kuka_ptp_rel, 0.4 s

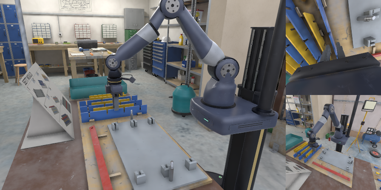R joints 15 49 78 0 52 -19, 547 -129 72, 0 0 -100, -7 100 0, 22. Torso joints 531. Base. Camera 664 751 434, -26 -91 -32, -96 28 1

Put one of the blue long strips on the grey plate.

PTP_REL {A1 -0.01, A2 1.96, A3 0.05, A4 -0.01, A5 -2.01, A6 0.02}
